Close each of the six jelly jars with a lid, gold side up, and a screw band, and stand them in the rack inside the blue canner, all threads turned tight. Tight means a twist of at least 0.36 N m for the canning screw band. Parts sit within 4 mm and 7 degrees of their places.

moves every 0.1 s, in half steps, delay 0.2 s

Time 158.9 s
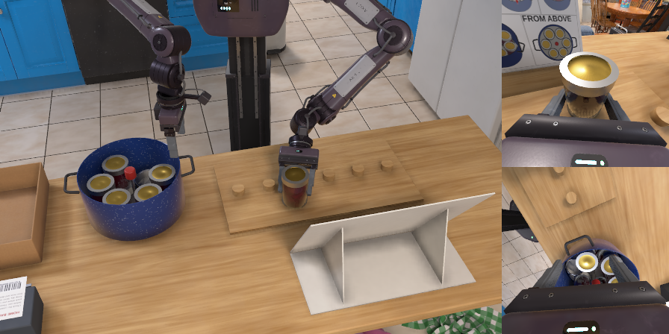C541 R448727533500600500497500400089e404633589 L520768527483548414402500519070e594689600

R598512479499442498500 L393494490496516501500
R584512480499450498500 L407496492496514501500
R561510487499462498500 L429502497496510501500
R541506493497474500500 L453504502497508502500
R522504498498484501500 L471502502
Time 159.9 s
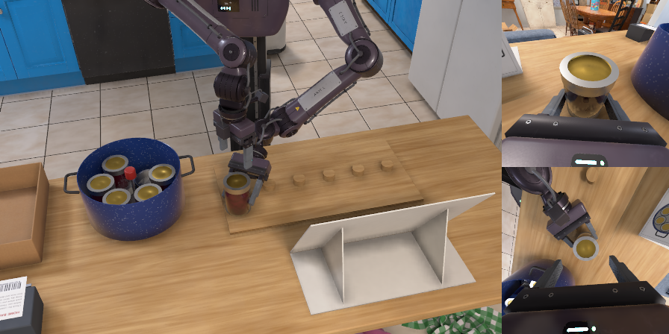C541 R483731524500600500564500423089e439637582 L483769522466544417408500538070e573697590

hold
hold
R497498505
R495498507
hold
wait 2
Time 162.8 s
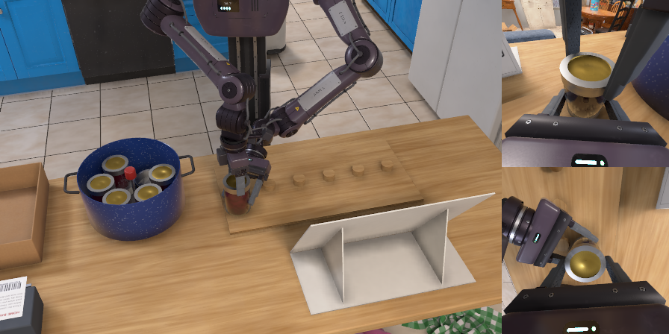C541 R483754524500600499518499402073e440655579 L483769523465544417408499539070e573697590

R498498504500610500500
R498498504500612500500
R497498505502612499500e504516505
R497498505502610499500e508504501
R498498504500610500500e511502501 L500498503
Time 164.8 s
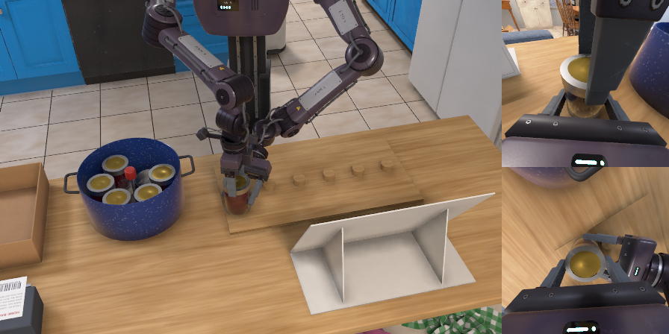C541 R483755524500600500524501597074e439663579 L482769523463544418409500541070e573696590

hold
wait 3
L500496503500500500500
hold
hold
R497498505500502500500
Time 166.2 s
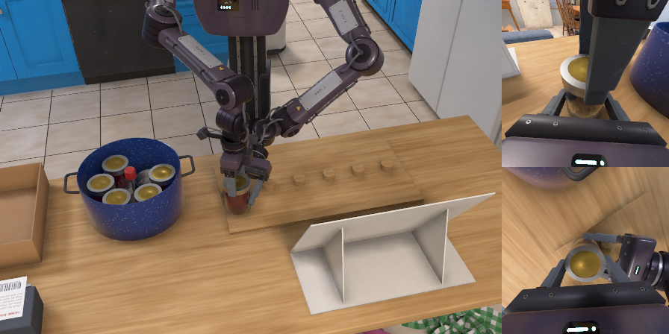C541 R483755524500600500527500596073e438663579 L483769523463544418409500541079e574696590

R498494504500498500500 L498496507
R498484504500492500500 L503492513500498500500
R498468504500484500500e504474499 L510486528500496500500
R497444505499474498500e499448498 L520474551
R494422505500462500500e497434500 L531462565499498498510
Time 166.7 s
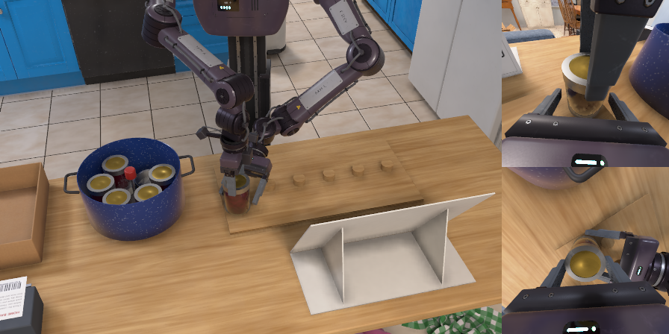C541 R483754524500600500524500597073e438663579 L483768524464545418408500539090e574696590

R492398503500448500500e497420505 L542456566
R485390510500438500500e490414510 L553460560
R469384512497432500500e471410515 L567458539498500501500
R446402522498430501500e451420521 L567464523
R421426532500436500500e429436526 L552474515
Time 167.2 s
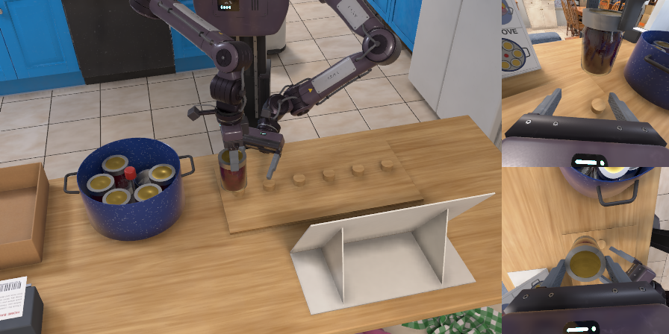C541 R480730524500600500477500597073e434643580 L495758540466545417408500538093e585690594

R401450543500444500500e408450532 L534482511
R390476548500452500500e403466536 L518490506
R386492549500458500500e407476540 L508494504
R386498549500462500500
R392496550500464500500
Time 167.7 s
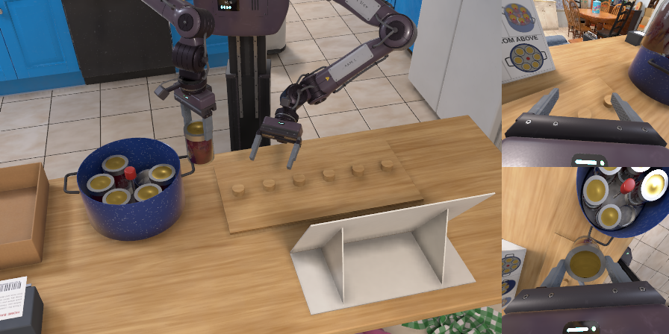C541 R456716534500600499430500571073e411626588 L506753543466544417408500538100e597683600

R390496551501462502500
R395498548501464502500
R407498543500470500500
R426500536500474500500
R450504524500482500500
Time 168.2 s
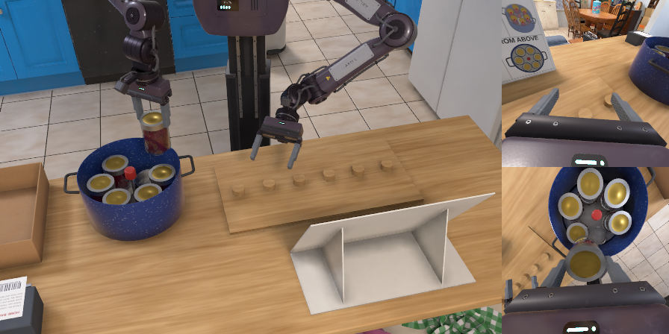C541 R427717547500600499410500543073e387624604 L506752542466544417408500538100e597683600

R473506514500490500500
R489506506
R500504503
hold
hold
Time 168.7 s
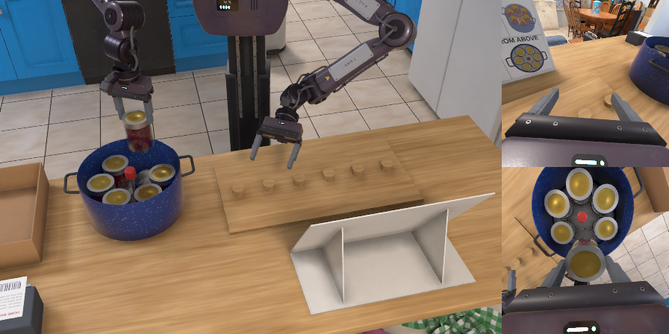C541 R417719551500600500405501532073e378625611 L506753542466544417408500538100e597683600

hold
hold
hold
R503496500 L502500503
R504496502
hold
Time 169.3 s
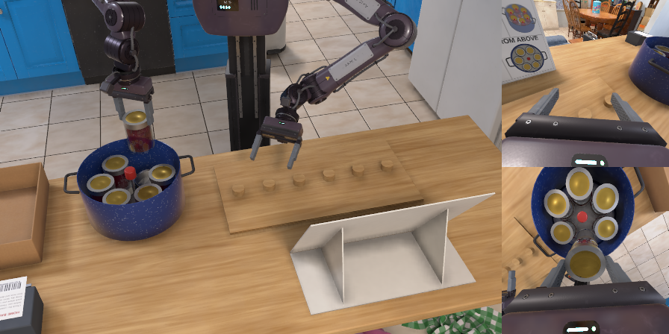C541 R417719551500600500405501532073e378626611 L506752542466544417408500538100e597683600

R502494503
hold
hold
hold
R500508503
R501524504
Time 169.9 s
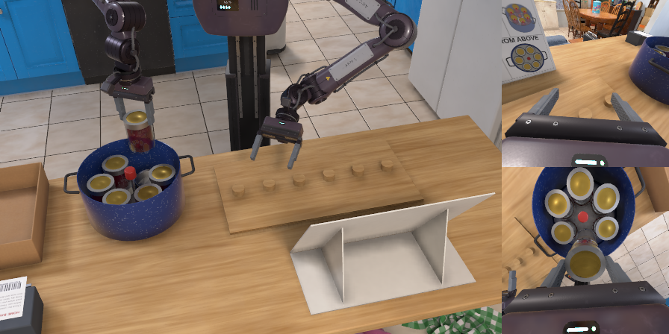C541 R417719551500600500405501532073e378626611 L507753543466544417408500538100e597683601

R501548504e499532480
R501570504e496552475
R500588503e495564474
R500594503e502564470
R501582504e503556478
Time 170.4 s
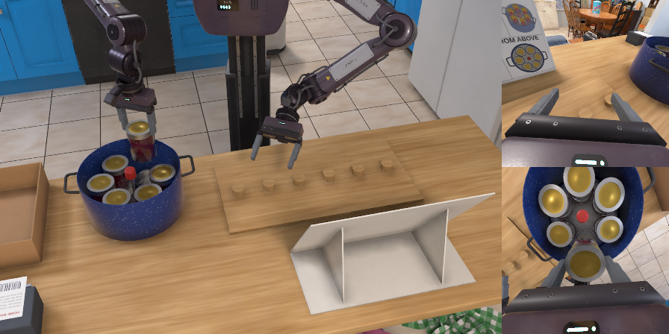C541 R417730551500600500405500532073e377632608 L507753543466544417408500538100e597683601

R501566504e504550482
R502548503
R501538504
R502524503
R501512502500500500510
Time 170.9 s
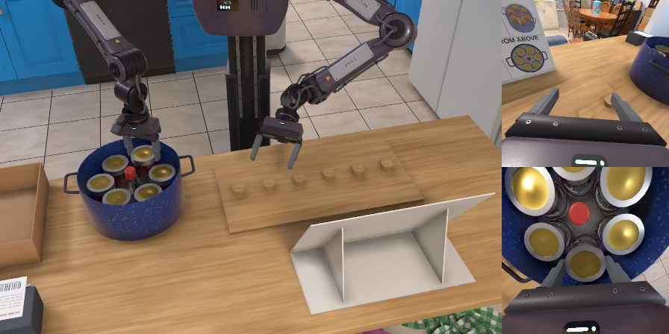C541 R417752551500600500405500532073e377647603 L507753542466544417408500538100e597683601

R501502502500500500505
R500502503
hold
R500498503
R500486503
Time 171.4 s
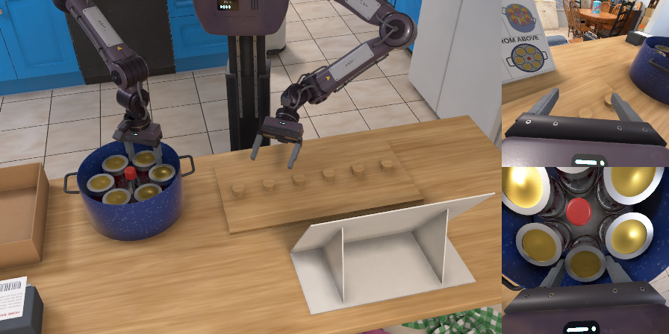C541 R417756551500600500405500532081e378649602 L507753543466544417408500538100e597683600

R500468503
R502440503
R502414503500500500522
R499396506e495454519
R497388512
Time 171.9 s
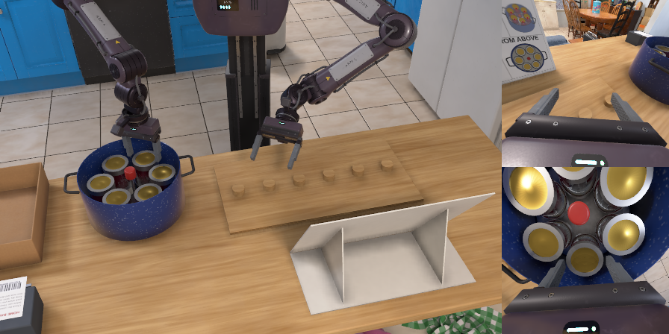C541 R417749551501600500405501532078e376646604 L507753542466544417408500538100e597683600

R496390524
R495400532e496452531
R495422529e501452527
R496444524e503464520
R497468515e506474511
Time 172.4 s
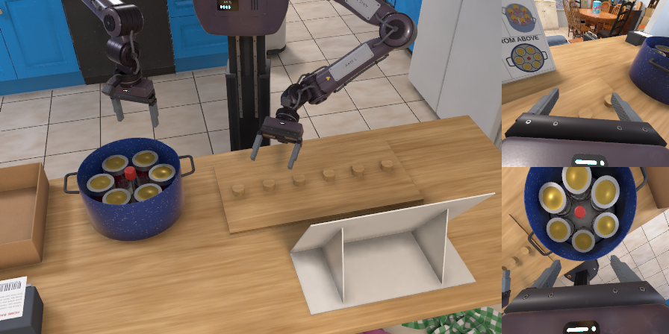C541 R416721555501600499405501532100e373634613 L507753543466544417408500538100e597683600

R499484508e507482502
R501494504
hold
R500498503
hold
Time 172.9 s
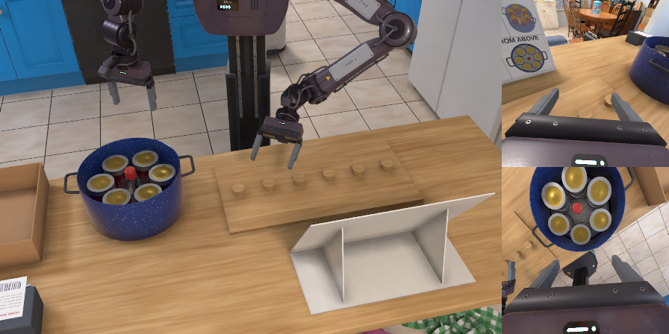C541 R416712559501600500405501532100e373627618 L507753542466544417408500538100e597683600

hold
hold
hold
hold
hold
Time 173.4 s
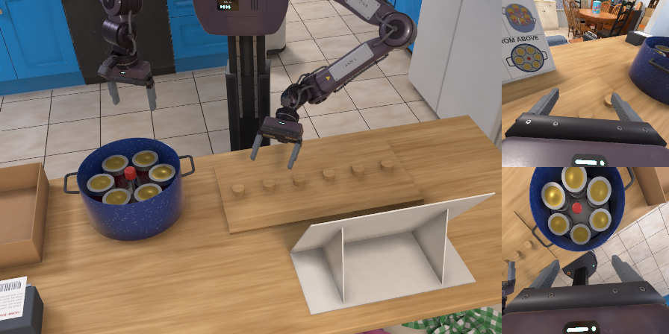C541 R415712559501600500405501532100e373627618 L507753543466544417408500538100e597683600

hold
hold
hold
hold
hold
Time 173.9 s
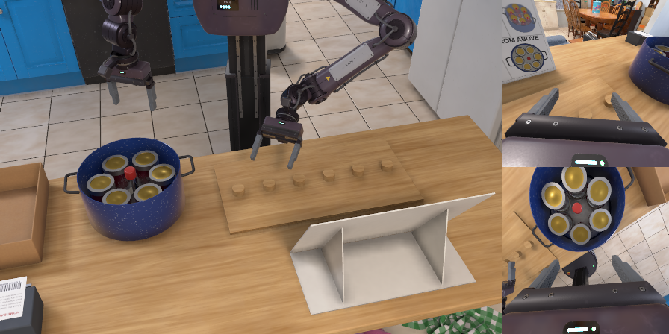C541 R415712559501600500405501532100e373627618 L507753543466544417408500538100e597683600

done
